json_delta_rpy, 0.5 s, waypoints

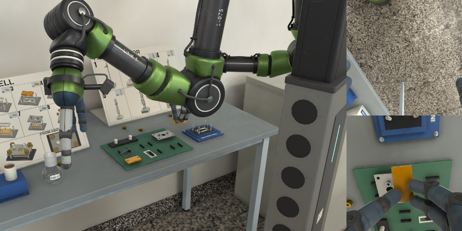R 399 -79 94, 5 15 -99, -95 32 0, 9, tips 0 -12 145, 12 14 146, -12 13 146. L 190 568 322, 0 0 -100, -67 74 0, 126, tips 0 75 145, 12 -74 147, -12 -74 147. Base. Camera -371 996 681, 54 -74 -40, -80 -60 2

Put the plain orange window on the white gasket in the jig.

{"right": {"position": {"x": -40.9, "y": -98.5, "z": -17.1}, "rotation": {"roll": 5.8, "pitch": -1.9, "yaw": 0.0}, "grip": 0.00, "thumb": {"thumb_x": 0.0, "thumb_y": 12.1, "thumb_z": -5.4}, "index": {"index_x": 0.0, "index_y": -9.7, "index_z": -3.8}, "middle": {"middle_x": 0.0, "middle_y": -8.9, "middle_z": -3.7}}, "left": {"position": {"x": -0.2, "y": 0.1, "z": 0.0}}, "base": {"forward": 0.1, "left": -0.1, "turn_left": 0.0}}
